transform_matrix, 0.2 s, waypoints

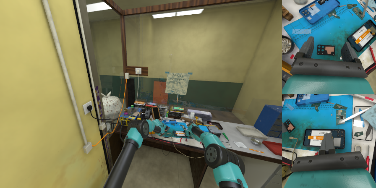R 947 -62 60, 71 43 -57, 52 -85 1, 0. L 943 153 54, 74 -35 -57, -42 -91 0, 80. Camera 54 39 780, 84 39 -37, 42 -91 0
right matrix: 0.480 0.522 0.705 0.947 0.302 -0.853 0.426 -0.062 0.824 0.008 -0.567 0.060; gripper: 0.000
left matrix: 0.515 -0.425 0.744 0.943 -0.243 -0.905 -0.349 0.153 0.822 -0.001 -0.570 0.054; gripper: 0.080

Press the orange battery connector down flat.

right matrix: 0.480 0.522 0.705 0.947 0.302 -0.853 0.426 -0.062 0.824 0.009 -0.567 0.056
left matrix: 0.516 -0.425 0.744 0.943 -0.243 -0.905 -0.349 0.154 0.822 -0.001 -0.570 0.053
